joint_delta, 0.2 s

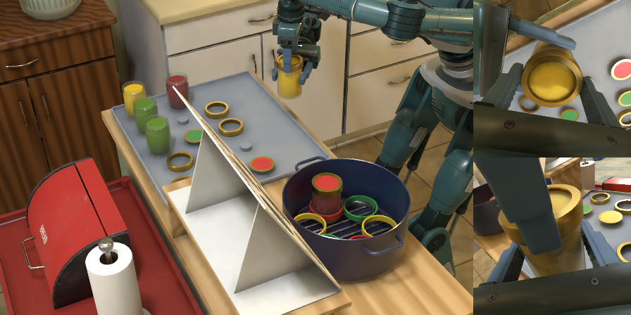R joints 76 54 -99 122 -20 -25 -83, 501 -55 162, 69 70 -19, 71 -71 0, 67. L joints 105 0 -96 66 -74 91 26, 495 -58 211, 2 -1 -100, 63 78 1, 71. Torso joints 431. Base. Camera 1271 1411 1141, -31 -74 -60, -91 41 -5

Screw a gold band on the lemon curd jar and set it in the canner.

R474517554438451692525488 L488499516501480515215487
